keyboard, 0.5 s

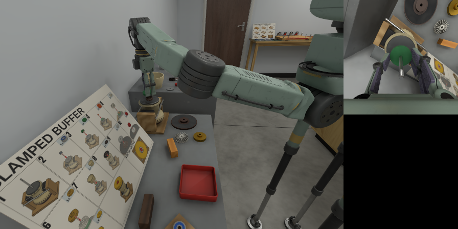R -118 287 690, 0 100 0, 45 0 -89, 52. Camera 470, -2 52 85, 100 4 0

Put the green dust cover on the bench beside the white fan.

> r68 x9
